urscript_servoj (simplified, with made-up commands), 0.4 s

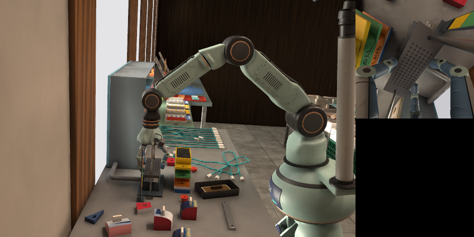R joints -5 36 84 0 51 5, 547 55 84, -1 1 -100, 100 2 -1, 73, tips 0 -49 146, 37 22 146, -37 21 146. Torso joints 245. Base. Camera 468 1254 577, -1 -97 -25, -100 0 7
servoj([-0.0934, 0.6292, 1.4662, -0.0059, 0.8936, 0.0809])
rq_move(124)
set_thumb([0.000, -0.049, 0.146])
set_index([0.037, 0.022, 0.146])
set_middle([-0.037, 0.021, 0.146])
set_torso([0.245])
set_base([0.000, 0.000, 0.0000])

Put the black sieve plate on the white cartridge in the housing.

servoj([-0.0927, 0.6745, 1.4743, -0.0057, 0.8383, 0.0804])
rq_move(151)
set_thumb([0.000, -0.042, 0.146])
set_index([0.035, 0.018, 0.146])
set_middle([-0.035, 0.017, 0.146])
